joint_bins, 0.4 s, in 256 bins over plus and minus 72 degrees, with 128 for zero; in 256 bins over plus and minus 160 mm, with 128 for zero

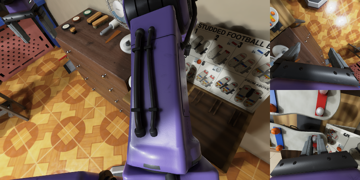R joints 120 4 -24 74 40 -59 100, 571 -421 167, 0 0 -100, 89 -45 0, 18. L joints 140 -3 23 61 17 -97 51, 588 100 417, 0 0 -100, 0 100 0, 94. Torso joints 811. Base. Camera 111 -238 681, 56 5 -83, -10 -99 -13

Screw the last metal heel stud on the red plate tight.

128 128 128 128 128 128 129 0 128 128 128 128 128 128 128 255 128 128 128 128
